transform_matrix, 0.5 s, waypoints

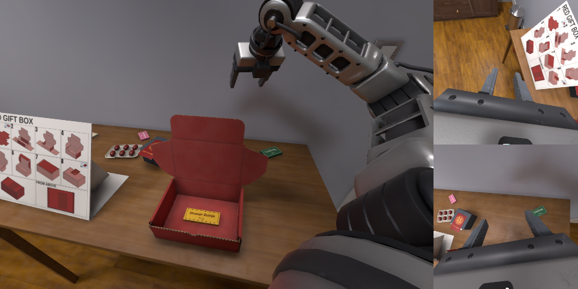R 444 -447 358, 55 -31 -77, -50 -87 0, 80. L 486 341 359, 62 17 -77, 26 -96 0, 35. Base. Head -39 36. Camera 108 -55 490, 63 -51 -58, -63 -78 0
right matrix: 0.668 -0.498 0.552 0.444 -0.387 -0.867 -0.313 -0.447 0.635 -0.005 -0.773 0.358; gripper: 0.080
left matrix: 0.740 0.263 0.619 0.486 0.205 -0.965 0.166 0.341 0.641 0.004 -0.768 0.359; gripper: 0.035
base: 0.000 0.000 0.000
head: -0.683 0.620

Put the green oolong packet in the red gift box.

right matrix: 0.500 -0.755 0.425 0.460 -0.536 -0.655 -0.532 -0.516 0.680 0.038 -0.732 0.337
left matrix: 0.742 0.254 0.620 0.487 0.198 -0.967 0.160 0.341 0.640 0.003 -0.768 0.360
base: 0.001 0.000 0.001
